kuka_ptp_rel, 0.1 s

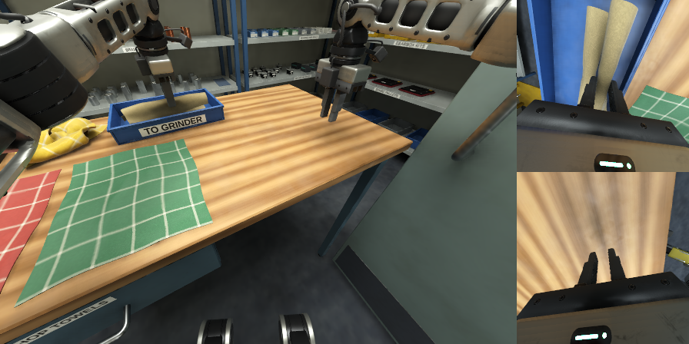R joints 114 28 -109 61 -69 94 -83, 558 -215 915, 0 0 -100, -91 -41 0, 21. L joints 103 8 -87 19 83 -96 -52, 651 230 930, 16 9 -98, -87 -47 -18, 22. Torso joints 241. Base. Head -3 43. Camera 123 -4 1119, 73 -4 -68, -5 -100 0

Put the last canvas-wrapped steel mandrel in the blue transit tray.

R: PTP_REL {A1 0.00, A2 0.00, A3 0.00, A4 -0.06, A5 0.01, A6 0.02, A7 -0.05}
L: PTP_REL {A1 -0.14, A2 1.06, A3 -0.19, A4 2.26, A5 -0.59, A6 0.92, A7 0.91}
L: GRIP(12.5)
